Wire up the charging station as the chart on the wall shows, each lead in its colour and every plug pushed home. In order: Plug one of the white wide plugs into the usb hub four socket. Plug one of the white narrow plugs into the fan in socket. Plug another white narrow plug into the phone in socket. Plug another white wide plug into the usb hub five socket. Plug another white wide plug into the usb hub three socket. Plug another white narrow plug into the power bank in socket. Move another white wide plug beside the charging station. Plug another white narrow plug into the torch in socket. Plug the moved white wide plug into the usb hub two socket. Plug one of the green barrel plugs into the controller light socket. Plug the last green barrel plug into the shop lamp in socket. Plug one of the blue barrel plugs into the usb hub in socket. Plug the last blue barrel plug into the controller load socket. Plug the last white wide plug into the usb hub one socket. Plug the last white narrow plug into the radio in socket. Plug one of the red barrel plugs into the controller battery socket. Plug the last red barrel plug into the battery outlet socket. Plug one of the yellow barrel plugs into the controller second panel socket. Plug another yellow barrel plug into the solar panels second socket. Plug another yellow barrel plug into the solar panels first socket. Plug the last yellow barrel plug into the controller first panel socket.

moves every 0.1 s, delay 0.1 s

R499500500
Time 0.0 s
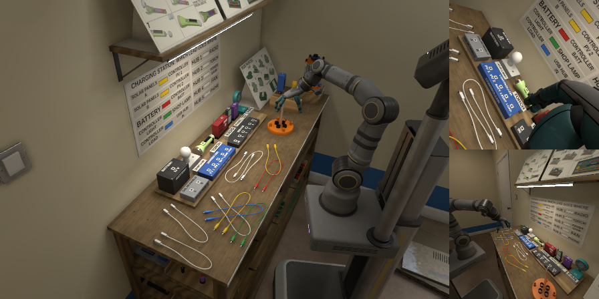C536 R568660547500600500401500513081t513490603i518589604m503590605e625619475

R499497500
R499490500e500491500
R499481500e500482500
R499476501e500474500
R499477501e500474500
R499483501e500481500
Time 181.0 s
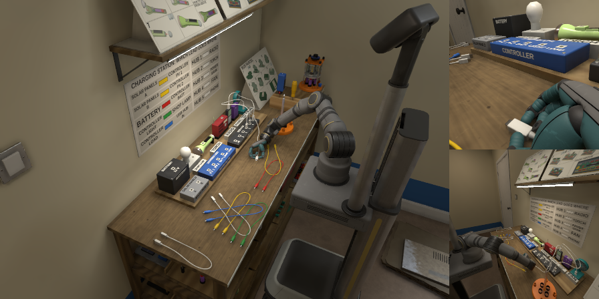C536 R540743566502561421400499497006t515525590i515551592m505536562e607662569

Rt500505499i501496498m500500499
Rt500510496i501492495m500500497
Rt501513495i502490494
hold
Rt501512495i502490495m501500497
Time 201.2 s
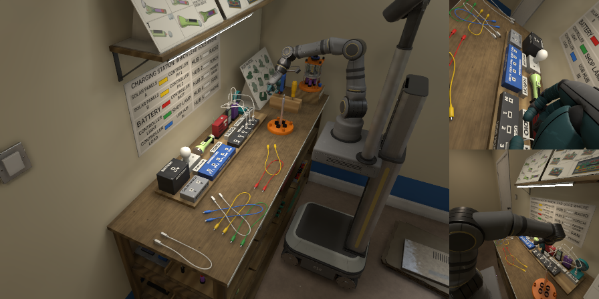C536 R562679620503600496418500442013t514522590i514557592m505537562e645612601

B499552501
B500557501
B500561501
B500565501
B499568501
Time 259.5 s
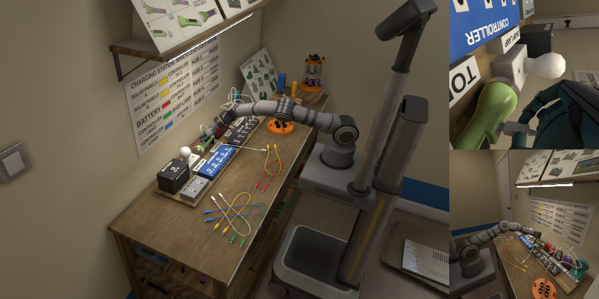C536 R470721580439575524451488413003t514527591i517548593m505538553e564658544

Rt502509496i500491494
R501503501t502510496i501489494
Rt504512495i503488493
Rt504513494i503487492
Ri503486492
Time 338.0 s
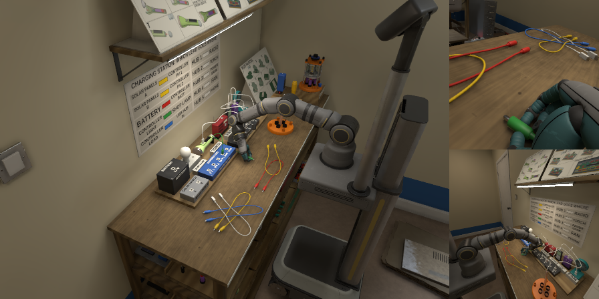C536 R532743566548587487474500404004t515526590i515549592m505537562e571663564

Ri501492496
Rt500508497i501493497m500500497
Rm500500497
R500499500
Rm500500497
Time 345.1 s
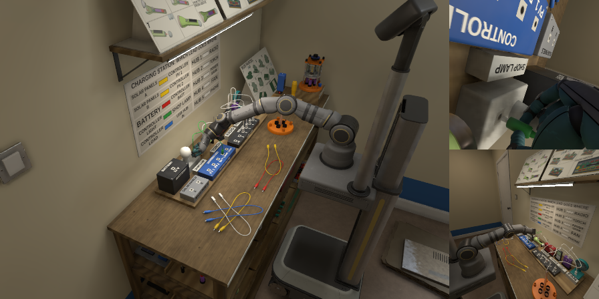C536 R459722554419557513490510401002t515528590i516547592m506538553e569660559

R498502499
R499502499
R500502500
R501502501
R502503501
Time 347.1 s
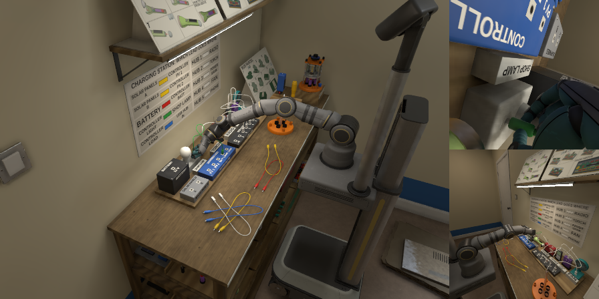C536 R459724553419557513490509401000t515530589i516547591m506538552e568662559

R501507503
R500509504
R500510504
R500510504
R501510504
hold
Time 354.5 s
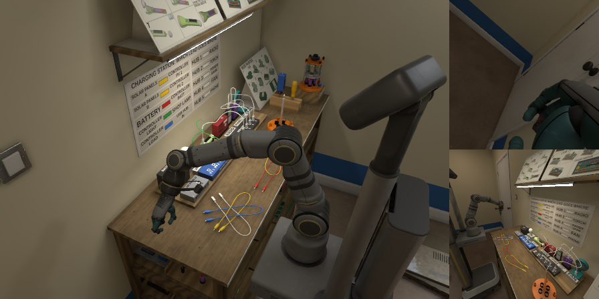C536 R452685408504600497438500422013t514522590i514557591m506537562e538614418

B500535500
B500527500
B500519500
B500512500
hold
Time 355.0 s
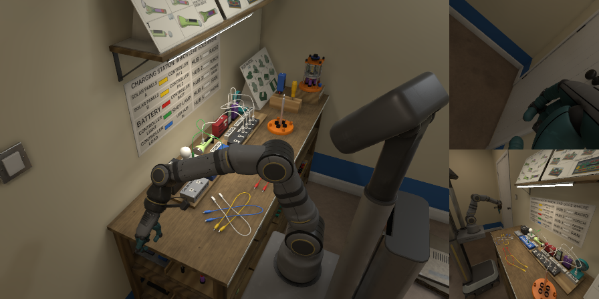C536 R445685393504600497438500422013t514522590i514557591m506537562e530614403

hold
hold
hold
hold
hold
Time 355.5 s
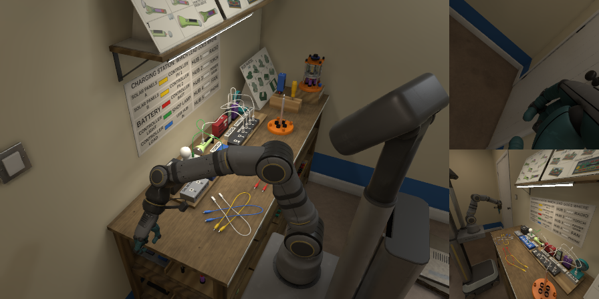C536 R444685392504600497438500422013t514522590i514557591m506537562e530614402

hold
R504501512499504499500
R507503522498509497500
R512504530496514495500
R514504530494518495500
R516504529493520494500
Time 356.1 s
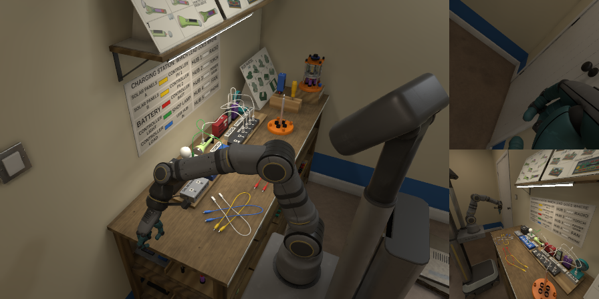C536 R446686397506600494431500427013t514522590i514557591m506537562e531614403

R516504528493521494500
R516504528493521495500
R516505529493521495500
R516505529493521496500
R516505529492521496500
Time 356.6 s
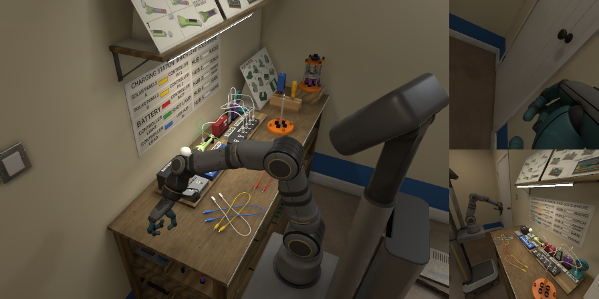C536 R453688408510598482413499451013t514522590i514557591m506537562e536612404

R516505528492521497500
R517505528492521497500
R517505528492521498500
R516504528491521498500
R516504528491521499500
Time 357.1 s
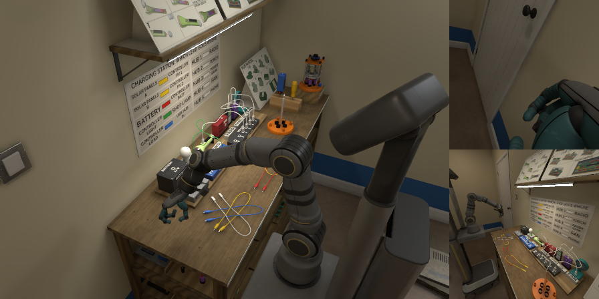C536 R460690420506594468402500480013t514522590i514557591m506537562e540611404

R516505528491521499500
R517505528491521500500
R517506528491521500500
R517507528492521501500
R516508528492521501500
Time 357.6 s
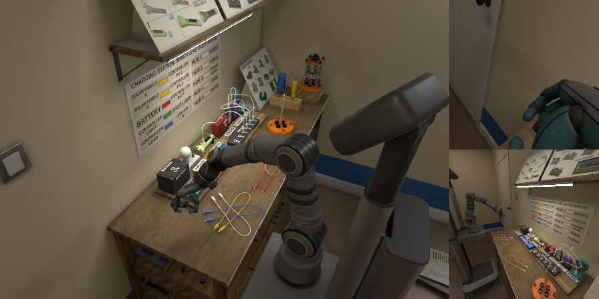C536 R467692431495589455401499510013t514522590i514557591m506537562e543610405

R516509528492521502500
R516510527492521502500
R517511527492521503500
R517511527492521504500
R517512527492521504500
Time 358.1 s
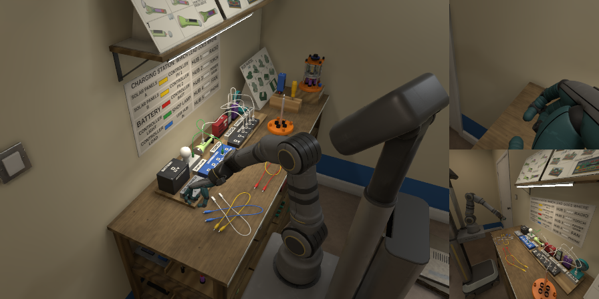C536 R473695442477583449408500540013t514521590i514557591m506537562e545611407

R516513527492522505500
R516513528493522505500
R516513527494521505500
R517512527494521505500
R517512527494521506500
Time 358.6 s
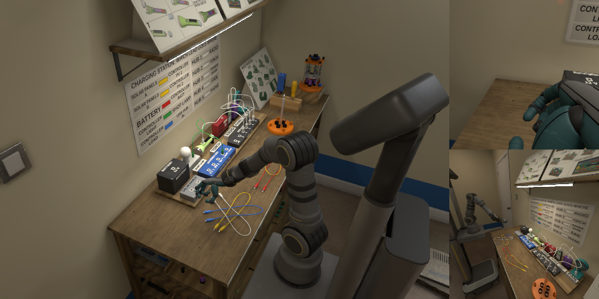C536 R479700453456575451425500566013t514521590i514557591m506537562e544611411

R516512527494521507500
R516513527495521507500
R516512526495521507500
R516513526496522507500
R516513526496522508500
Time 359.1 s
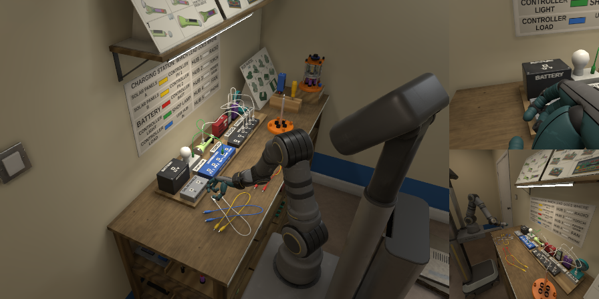C536 R486705465435566461449500586013t514521590i515557591m506537562e542613416

R516516527497521508500
R515526525497520508500
R514537522498518507500
R509545515499513504500
R505546508500507502500
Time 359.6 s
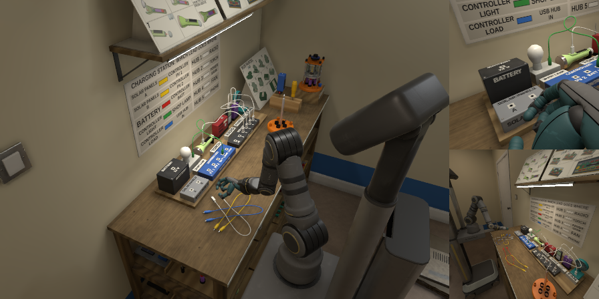C536 R492713476419556480476500597013t514521590i515557591m506537562e538619426

R501539503
R500530500
R500518500
hold
hold
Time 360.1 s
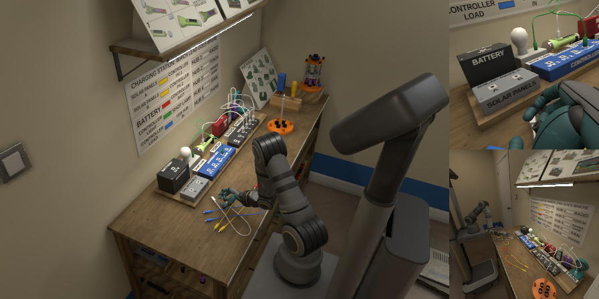C536 R493729478417554485482500598013t514521590i515557591m506537562e532631438

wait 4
R499500500
hold
hold
hold
R490506498t500502500i500498500
R480512497t500503499i500497499
R468520496t500502500i500498500
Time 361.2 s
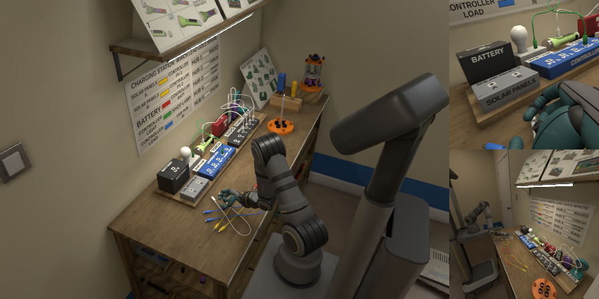C536 R493730478417554485482500598013t514522590i515557591m506537562e531632439

R463525495t500503499i500497499
R468527496t501507498i501493498m500500498
R478527497t501500500i500499500m499500500
R489521498t500498501i500502501m500500501
R496514499
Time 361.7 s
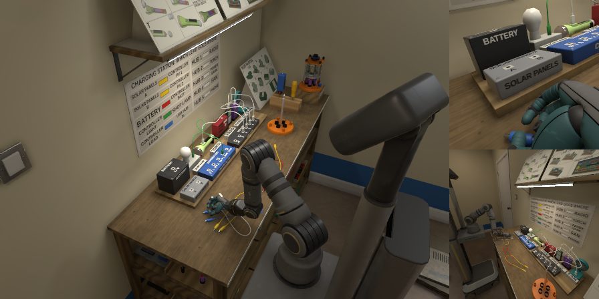C536 R480740476417554484482500598004t515527589i515551590m505537561e523640441

R499508499m500500502
R499507499
Rm499501503
Rm499500505
hold
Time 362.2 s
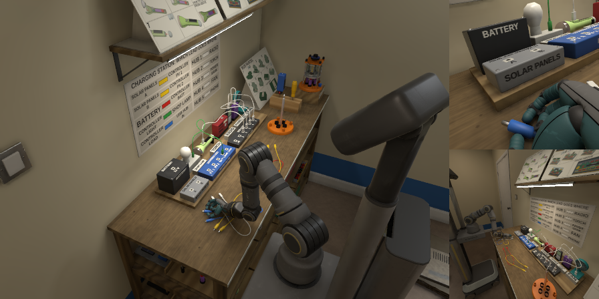C536 R479742476418555485482499598009t515524590i515555591m505536558e522643442

Rm500500506
Rm500500506
Rm500501506
Rt500505500i500495500m500501504
hold
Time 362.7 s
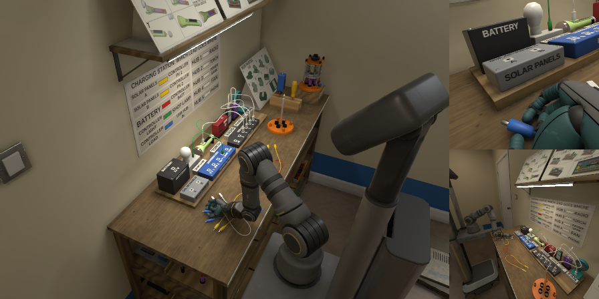C536 R479742476418555485482499598009t515524590i515555591m505536559e522643442

Rm500500503
Rt500501500i501495500m500500503
Rt500497500i501495500
hold
Rt500502499i500498499
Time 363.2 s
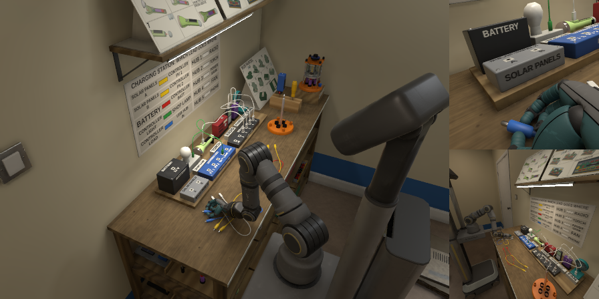C536 R479742476418555485482499598003t514527591i516548592m506536559e522643442

Rt501508497i501494496m500500501
Rt502513494i502490493m500501499
Rt501513494i502489493m500500498
Rm500500498
Ri502489494m500500498
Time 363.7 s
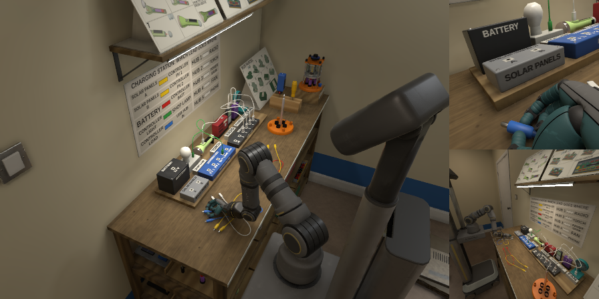C536 R479742476418555485482499598002t515528590i516547591m505537557e522643442

Rm500500498
Rt502513494m500500498
R499503498
R499501498
R499495498i502488493m500500498
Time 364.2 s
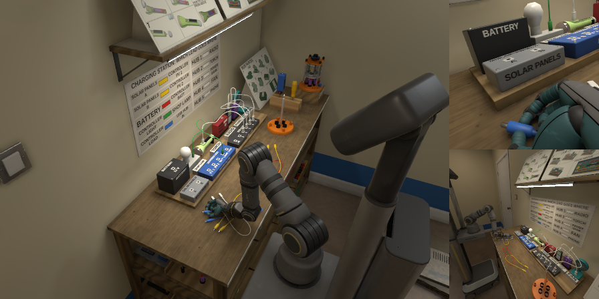C536 R479742476418555485482499598002t514528590i516547592m505538555e522643442

R499487498
R499476500
R500467500t501509496i502491495m500500499
R500465500t501506498i501494497
R500469500
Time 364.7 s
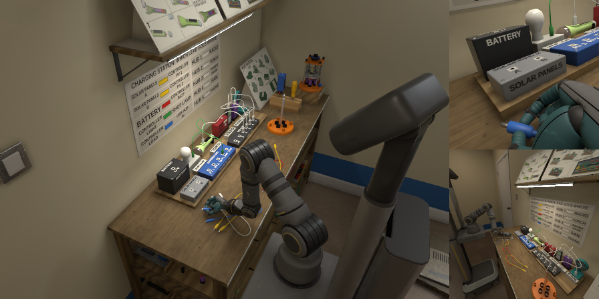C536 R479736476417554485482500598002t514528590i516547592m505538553e524637439

R500477500
Rt501506497
hold
hold
hold
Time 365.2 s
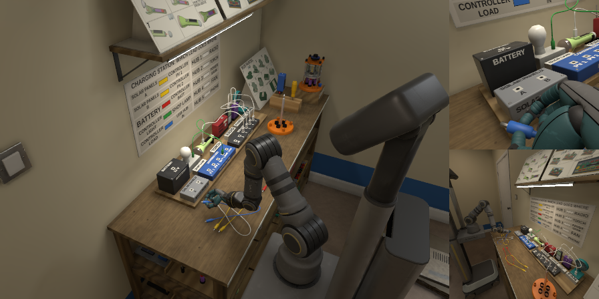C536 R479727476417554485482500598002t514528591i515547592m505538553e527630434

hold
hold
R488500497500498500500t501508497i502493496
R476500494500496500500t501511495i502489494
R463500490500494501500t501512494i502488493
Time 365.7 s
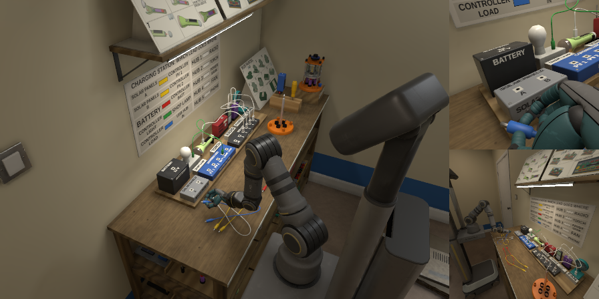C536 R478727476417554484482500598002t514528590i516547592m505538553e527630434

R458500489500492501500
R455499488500492501500
R454497487500492501500
R454496487500492501500
R454494486499492500500
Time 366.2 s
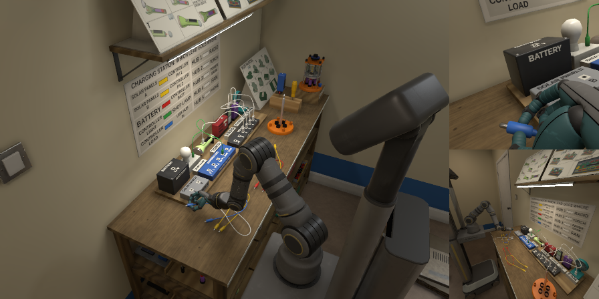C536 R461727471419553476471500596002t514528591i517547592m505538553e522632432

R455491486500493500500
R456488485500493500500
R457486485500494501500
R458484485500494501500
R460481484500494501500
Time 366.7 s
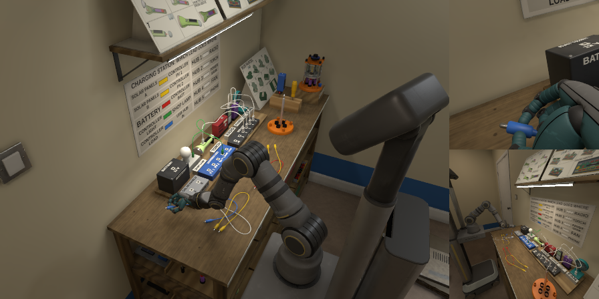C536 R442723465422553467461500592002t514528591i517547592m505538553e517633429

R462478483500494501500
R466473483499494501500
R471468482499494501500
R479463483500495500500e511485492
R487459483500495500500t503512494e515481490
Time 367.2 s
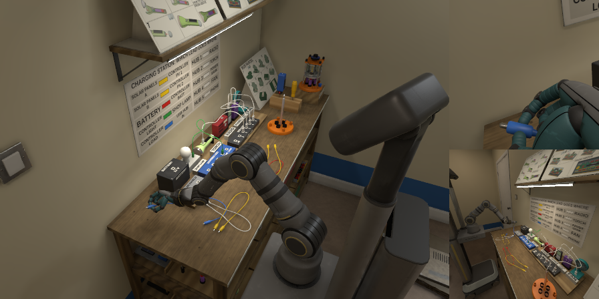C536 R427714458424552460453500588002t514528591i517547592m505538553e516631425

R495457484500496500500e520478489
R501456484500496501500
R504455484500496501500
R506455485500496501500
R506455485500496500500
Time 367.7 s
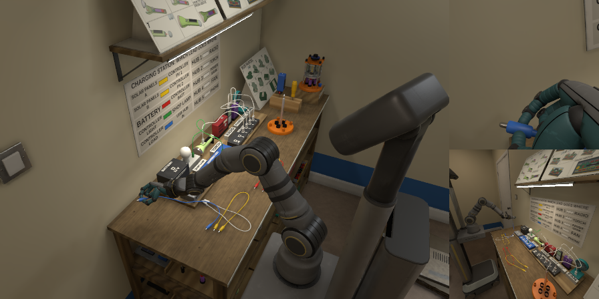C536 R424696450427551455448500585002t514528591i517547592m505538553e524622420

R507455485499496500500
R508456486499496500500
R511456487499496500500
R514457488500496500500
R517457490500497500500
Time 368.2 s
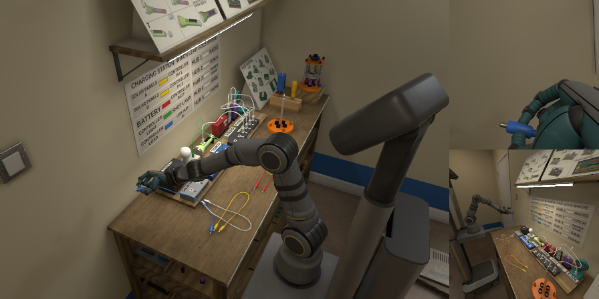C536 R427677444429551451443500582002t514528591i517547592m505538553e534615413

R521459492500497500500
R524460494
R527462495500497500500
R529463496t503515492i502486491
R531463497499497500500t503517490i502484489
